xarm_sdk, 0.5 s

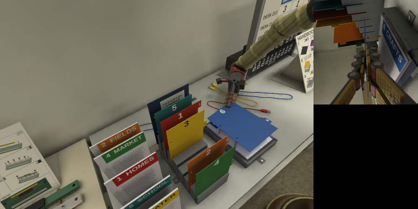R 598 167 106, -44 89 -13, -2 -15 -99, 0. Base. Camera 304 688 630, 67 -36 -65, -58 -80 -15
arm.set_servo_cartesian([598.2, 167.1, 105.7, -97.4, 4.8, 26.0])
arm.set_gripper_position(2)
base.move(0.0, 0.0, 0.0)

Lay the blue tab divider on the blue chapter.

arm.set_servo_cartesian([597.6, 167.6, 92.9, -97.3, 4.9, 25.9])
arm.set_gripper_position(0)
base.move(0.0, -0.1, 0.0)
